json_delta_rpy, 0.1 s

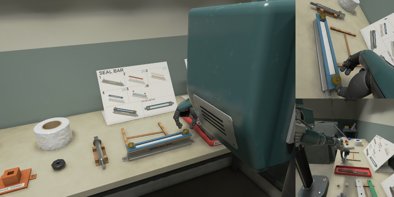R 473 -82 85, -1 1 -100, 60 80 0, 31, tips 15 23 125, 23 70 126, 6 69 125, -10 40 66, -22 39 59. Camera -214 289 526, 89 -27 -37, -31 -95 -5

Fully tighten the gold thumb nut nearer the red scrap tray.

{"arm": {"position": {"x": -1.5, "y": 0.4, "z": -3.3}, "rotation": {"roll": 0.2, "pitch": 0.0, "yaw": 0.4}}}
